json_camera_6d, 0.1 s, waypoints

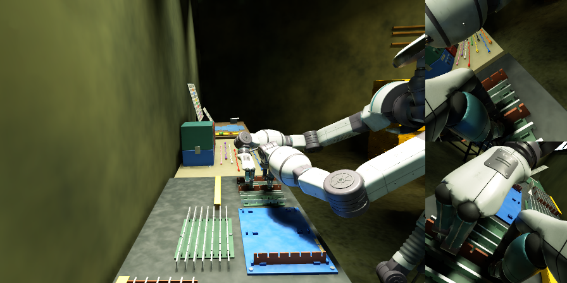R 193 231 1428, 3 99 13, -3 13 -99, 0, tips 21 50 153, 25 67 155, 9 54 89. L 293 228 1425, 4 96 27, -3 27 -96, 0, tips 22 -48 152, 25 -66 155, 9 -54 90. Base. Camera 558, -4 -98 -20
{"right": {"position": [0.193, 0.231, 1.428], "rotation": [0.999, -0.030, -0.031, -0.027, 0.133, -0.991], "gripper": 0.000, "thumb": [0.021, 0.050, 0.153], "index": [0.025, 0.067, 0.155], "middle": [0.009, 0.054, 0.089]}, "left": {"position": [0.293, 0.228, 1.425], "rotation": [0.999, -0.032, -0.041, -0.031, 0.270, -0.962], "gripper": 0.000, "thumb": [0.022, -0.048, 0.152], "index": [0.025, -0.066, 0.155], "middle": [0.009, -0.054, 0.090]}, "base": [0.000, 0.000, 0.000]}

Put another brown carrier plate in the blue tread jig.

{"right": {"position": [0.192, 0.203, 1.412], "rotation": [0.999, -0.029, -0.030, -0.025, 0.133, -0.991], "gripper": 0.000, "thumb": [0.026, 0.085, 0.135], "index": [0.032, 0.031, 0.136], "middle": [0.009, 0.054, 0.084]}, "left": {"position": [0.292, 0.200, 1.409], "rotation": [0.999, -0.030, -0.042, -0.032, 0.278, -0.960], "gripper": 0.000, "thumb": [0.026, -0.082, 0.135], "index": [0.032, -0.032, 0.136], "middle": [0.009, -0.054, 0.084]}, "base": [0.000, 0.001, 0.001]}
